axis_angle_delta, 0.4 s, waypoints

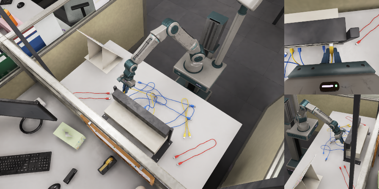R 650 -230 201, 41 0 -91, -1 -100 -1, 13. Base. Camera 1088 348 1431, -35 -33 -88, -63 77 -4

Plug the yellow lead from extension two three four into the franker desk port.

position: 1.3 -0.1 0.0; rotation: -0.29 -0.94 -0.18 0.2; gripper: 0.0
base: 0.0 0.0 0.0
